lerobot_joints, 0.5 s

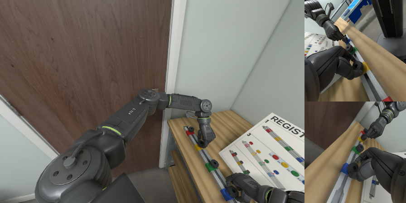R joints 94 46 -113 128 55 -43 44, 417 -63 52, -2 -2 -100, 61 79 -2, 15, tips 11 20 104, 13 57 105, 5 38 52, -9 36 47, -18 35 43. L joints 86 30 -101 69 130 -77 -95, 526 106 54, -1 -1 -100, 57 82 -1, 15, tips 13 -21 104, 12 -58 105, 5 -38 52, -8 -35 47, -18 -35 43. Torso joints 680. Base. Camera 117 62 548, 57 59 -57, 71 -70 0
{"right_j1.pos": 94.3, "right_j2.pos": 46.4, "right_j3.pos": -113.3, "right_j4.pos": 127.6, "right_j5.pos": 54.7, "right_j6.pos": -42.9, "right_j7.pos": 43.6, "right_grip.pos": 18, "right_thumb_x.pos": 10.6, "right_thumb_y.pos": 20.1, "right_thumb_z.pos": 104.1, "right_index_x.pos": 13.4, "right_index_y.pos": 57.4, "right_index_z.pos": 105.2, "right_middle_x.pos": 5.4, "right_middle_y.pos": 37.7, "right_middle_z.pos": 52.5, "right_ring_x.pos": -8.6, "right_ring_y.pos": 35.6, "right_ring_z.pos": 46.9, "right_little_x.pos": -18.3, "right_little_y.pos": 35.1, "right_little_z.pos": 42.7, "left_j1.pos": 86.4, "left_j2.pos": 29.6, "left_j3.pos": -101.2, "left_j4.pos": 68.6, "left_j5.pos": 130.3, "left_j6.pos": -76.7, "left_j7.pos": -94.7, "left_grip.pos": 18, "left_thumb_x.pos": 13.3, "left_thumb_y.pos": -20.8, "left_thumb_z.pos": 104.3, "left_index_x.pos": 12.3, "left_index_y.pos": -58.3, "left_index_z.pos": 105.3, "left_middle_x.pos": 5.5, "left_middle_y.pos": -37.8, "left_middle_z.pos": 52.3, "left_ring_x.pos": -8.1, "left_ring_y.pos": -35.2, "left_ring_z.pos": 47.2, "left_little_x.pos": -18.5, "left_little_y.pos": -35.2, "left_little_z.pos": 43.0, "t1.pos": 680.1, "forward.pos": 0.0, "left.pos": 0.0, "turn_left.pos": 0.0}

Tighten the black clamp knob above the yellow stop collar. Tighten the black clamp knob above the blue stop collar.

{"right_j1.pos": 94.5, "right_j2.pos": 33.1, "right_j3.pos": -113.7, "right_j4.pos": 132.3, "right_j5.pos": 40.9, "right_j6.pos": -78.5, "right_j7.pos": 105.9, "right_grip.pos": 0, "right_thumb_x.pos": 17.7, "right_thumb_y.pos": 53.0, "right_thumb_z.pos": 91.1, "right_index_x.pos": 18.2, "right_index_y.pos": 25.1, "right_index_z.pos": 90.1, "right_middle_x.pos": 5.4, "right_middle_y.pos": 37.7, "right_middle_z.pos": 52.4, "right_ring_x.pos": -8.9, "right_ring_y.pos": 35.1, "right_ring_z.pos": 47.4, "right_little_x.pos": -18.0, "right_little_y.pos": 35.1, "right_little_z.pos": 42.6, "left_j1.pos": 86.6, "left_j2.pos": 29.6, "left_j3.pos": -101.2, "left_j4.pos": 68.6, "left_j5.pos": 130.4, "left_j6.pos": -77.0, "left_j7.pos": -94.8, "left_grip.pos": 1, "left_thumb_x.pos": 15.9, "left_thumb_y.pos": -52.9, "left_thumb_z.pos": 90.3, "left_index_x.pos": 18.4, "left_index_y.pos": -24.9, "left_index_z.pos": 90.2, "left_middle_x.pos": 5.4, "left_middle_y.pos": -37.8, "left_middle_z.pos": 52.2, "left_ring_x.pos": -8.2, "left_ring_y.pos": -35.3, "left_ring_z.pos": 46.9, "left_little_x.pos": -18.2, "left_little_y.pos": -35.2, "left_little_z.pos": 43.2, "t1.pos": 679.2, "forward.pos": 0.0, "left.pos": 0.0, "turn_left.pos": 0.0}
